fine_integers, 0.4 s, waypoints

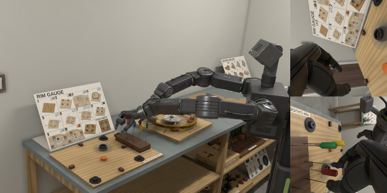R 650 137 158, 60 1 -80, -2 100 0, 15, tips 13 20 104, 13 59 105, 5 37 63, -8 34 56, -18 33 50. L 700 321 173, 36 62 -69, -92 37 -15, 15, tips 13 -20 104, 13 -58 105, 5 -36 62, -8 -34 55, -18 -33 50. Base. Camera 255 1616 787, 24 -92 -31, -96 -27 7
64958,13713,15819,-274,24943,83,1495,1290,2011,10418,1309,5872,10501,516,3660,6252,-844,3371,5589,-1833,3308,5021,70032,32126,17276,-13942,19214,4066,1482,1257,-1999,10421,1276,-5843,10542,527,-3638,6228,-827,-3375,5549,-1789,-3282,5026,0,0,0

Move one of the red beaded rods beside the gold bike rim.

64939,13666,15220,-270,24941,92,1335,1290,2211,10418,1309,5772,10501,503,3676,6198,-826,3376,5566,-1786,3312,4952,70008,32103,17303,-13944,19210,4068,1502,1272,-1986,10424,1227,-5886,10552,520,-3638,6203,-835,-3384,5490,-1743,-3350,5026,-1,-2,1
